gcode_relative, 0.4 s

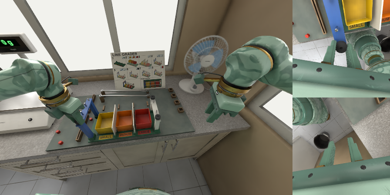R 353 -223 234, 1 0 -100, 97 -24 1, 31. L 335 291 191, 0 0 -100, -26 -97 0, 24. Base. Camera 127 3 533, 72 3 -69, 4 -100 0

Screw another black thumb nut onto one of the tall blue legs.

T2 G91 G1 X-0.8 Y0.2 Z-0.2 A0.4 B-0.2 C-45.3 S0.0
